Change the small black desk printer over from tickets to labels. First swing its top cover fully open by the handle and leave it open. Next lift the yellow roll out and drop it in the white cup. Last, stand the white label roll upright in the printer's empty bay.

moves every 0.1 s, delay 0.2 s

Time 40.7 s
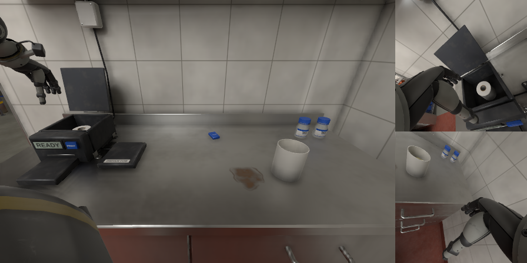C527 R582544273495600495571507570081t513490603i518589604m503590605r489590602l476588586e611529198 L390530372498600508526508404078t513506605i517415605m503415605r489415603l477416588e382510271

hold
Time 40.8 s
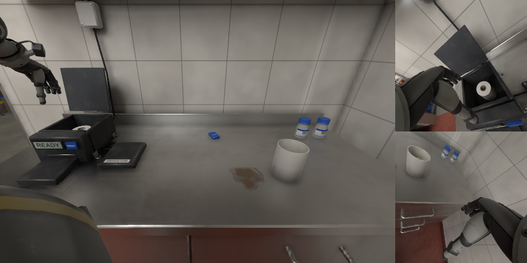C527 R582544273495600495571507570081t513490603i518589604m503590605r489590602l476588586e611529198 L390530372498600508526508404078t513506605i517415605m503415605r489415603l477416588e382510271

done
